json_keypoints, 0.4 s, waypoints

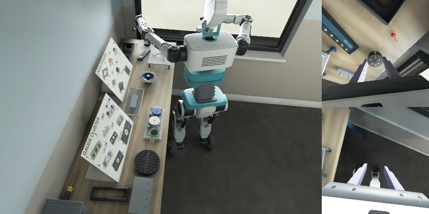R 409 -110 125, 1 0 -100, -8 -100 0, 65. L 661 322 35, 12 -25 -96, 89 45 0, 57. Base. Camera -1166 608 1225, 64 -15 -75, -20 -98 3
{"right": {"points": [407.5, -110.2, 244.8, 412.4, -67.8, 125.0, 405.8, -152.1, 124.7]}, "left": {"points": [646.7, 351.2, 150.4, 695.5, 338.9, 35.0, 627.2, 304.5, 35.1]}, "base": [0.0, 0.0, 0.000]}

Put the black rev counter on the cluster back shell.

{"right": {"points": [407.1, -110.4, 245.1, 412.1, -68.0, 125.2, 405.5, -152.3, 125.0]}, "left": {"points": [617.8, 352.0, 225.8, 664.5, 338.6, 110.4, 600.5, 306.4, 110.4]}, "base": [-0.2, 0.0, 0.000]}
